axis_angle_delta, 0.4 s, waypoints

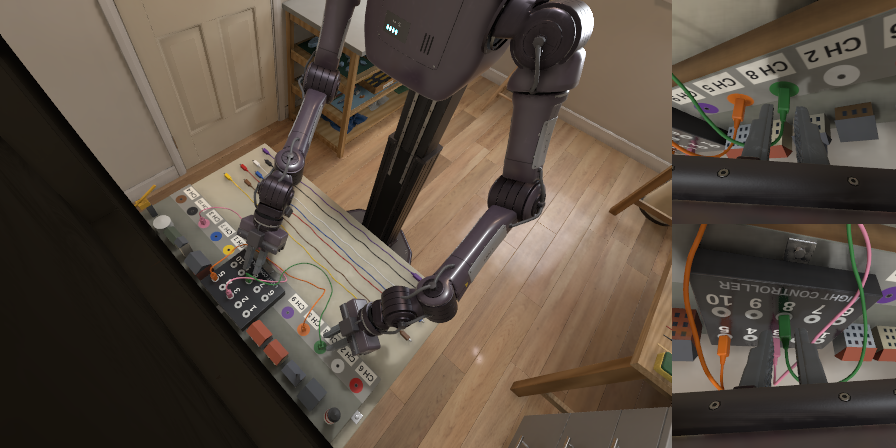R 589 1 910, 59 18 -79, -31 95 0, 19. L 567 266 886, 53 -31 -79, 51 86 0, 19. Base. Camera 738 342 1661, -45 -32 -84, -70 71 10

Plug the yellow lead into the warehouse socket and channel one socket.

right position: -2.5 -3.3 4.4; rotation: -0.98 -0.11 0.15 12.3
left position: -2.3 0.8 5.8; rotation: 0.89 -0.41 -0.19 12.9
base: 0.0 0.0 0.0
